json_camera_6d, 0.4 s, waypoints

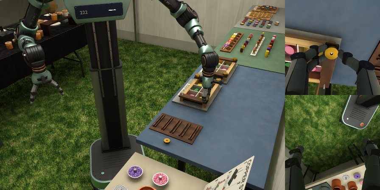R -474 9 1276, 4 83 55, 84 -33 44, 126, tips 0 -75 146, 12 74 147, -12 74 147. L 348 19 1422, 3 83 55, -39 52 -76, 20, tips 0 19 145, 12 -19 146, -12 -18 145. Base. Camera 881, -4 -84 -55
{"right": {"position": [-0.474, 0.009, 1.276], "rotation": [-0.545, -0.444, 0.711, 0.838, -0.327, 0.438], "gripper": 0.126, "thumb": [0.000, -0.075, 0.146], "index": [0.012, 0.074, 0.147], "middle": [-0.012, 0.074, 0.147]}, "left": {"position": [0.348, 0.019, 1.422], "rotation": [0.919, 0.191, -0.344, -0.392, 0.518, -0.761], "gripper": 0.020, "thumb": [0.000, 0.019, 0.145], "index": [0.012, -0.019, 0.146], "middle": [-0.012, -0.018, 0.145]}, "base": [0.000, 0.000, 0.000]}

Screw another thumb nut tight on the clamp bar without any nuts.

{"right": {"position": [-0.474, 0.009, 1.276], "rotation": [-0.545, -0.444, 0.711, 0.838, -0.326, 0.438], "gripper": 0.126, "thumb": [0.000, -0.075, 0.146], "index": [0.012, 0.074, 0.147], "middle": [-0.012, 0.074, 0.147]}, "left": {"position": [0.347, 0.018, 1.423], "rotation": [0.231, 0.525, -0.819, -0.972, 0.159, -0.172], "gripper": 0.004, "thumb": [0.000, 0.000, 0.137], "index": [0.012, -0.002, 0.140], "middle": [-0.012, -0.005, 0.141]}, "base": [0.000, 0.000, 0.000]}
